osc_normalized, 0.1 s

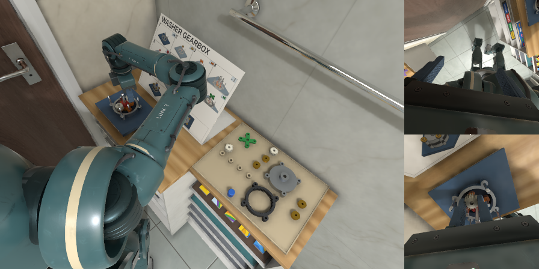R 537 -126 69, 0 0 -100, -89 -46 0, 24. L 240 243 453, 0 0 -100, 0 -100 0, 110. Base. Camera -56 -344 679, 57 -7 -82, -2 -100 8

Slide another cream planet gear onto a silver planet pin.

[0.000, 0.000, -0.023, 0.000, 0.000, 0.000, 0.75, 0.000, 0.000, 0.000, 0.000, 0.000, 0.000, -1.00, 0.000, 0.000, 0.000]
